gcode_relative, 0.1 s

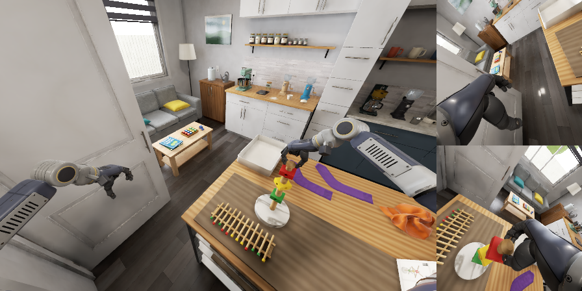R 569 -312 1272, -1 -1 -100, 71 71 -1, 29, tips 11 25 124, 25 69 125, 6 69 125, -10 40 64, -21 39 57. L 496 400 1213, 2 3 -100, -98 20 -1, 74, tips 15 -2 124, 24 -91 125, 7 -91 126, -10 -40 66, -21 -39 60. Base. Head 0 37. Camera 121 0 1711, 79 0 -61, 0 -100 0

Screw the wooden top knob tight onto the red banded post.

T1 G91 G1 X0.0 Y0.0 Z0.0 A0.2 B-0.2 C-7.5 S14.1
T1 M100 (thumb) 1.3 0.8 0.1
T1 M100 (index) -0.3 -1.1 -0.3
T1 M100 (ring) 0.2 0.0 -1.0
T2 G91 G1 X0.0 Y0.0 Z0.0 A0.0 B0.0 C0.0 S73.9
